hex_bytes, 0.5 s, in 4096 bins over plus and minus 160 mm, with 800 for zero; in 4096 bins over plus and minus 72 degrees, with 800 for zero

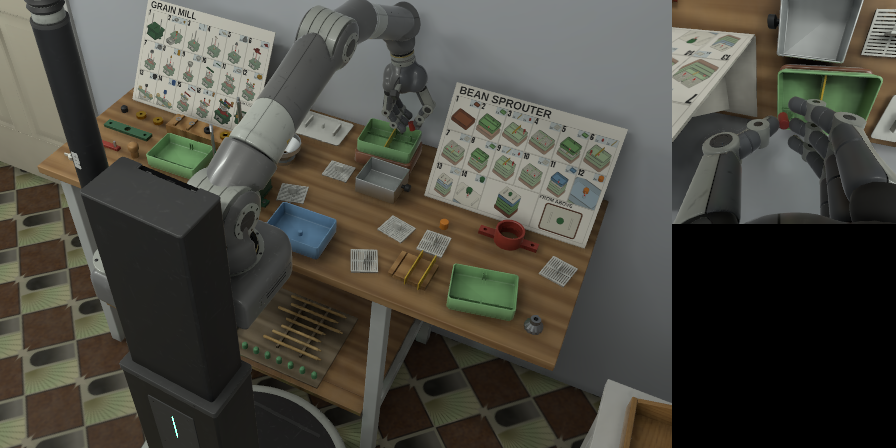R 218 1142 1548, 19 98 -4, -90 19 39, 12, tips 0 -19 176, 30 14 178, 0 17 178, -30 17 178. Base. Camera 1282, 1 70 71, 100 -2 0

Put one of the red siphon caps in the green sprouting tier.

6E18BA9108147F27E6EF680080080080081880A80080080080080C801800800800
